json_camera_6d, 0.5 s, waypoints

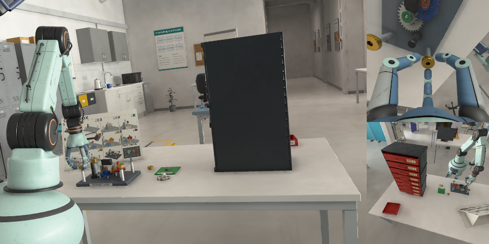R -454 194 1514, 12 98 16, -37 19 -91, 37, tips 0 -26 146, 23 13 147, -23 13 146. Base. Camera 472, -12 -98 -16
{"arm": {"position": [-0.454, 0.194, 1.514], "rotation": [0.922, -0.051, -0.384, -0.368, 0.193, -0.910], "gripper": 0.037, "thumb": [0.000, -0.026, 0.146], "index": [0.023, 0.013, 0.147], "middle": [-0.023, 0.013, 0.146]}, "base": [0.000, 0.000, 0.000]}

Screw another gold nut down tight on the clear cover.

{"arm": {"position": [-0.454, 0.194, 1.514], "rotation": [0.992, -0.124, 0.012, 0.032, 0.158, -0.987], "gripper": 0.037, "thumb": [0.000, -0.026, 0.146], "index": [0.023, 0.014, 0.147], "middle": [-0.022, 0.013, 0.146]}, "base": [0.000, 0.000, 0.000]}
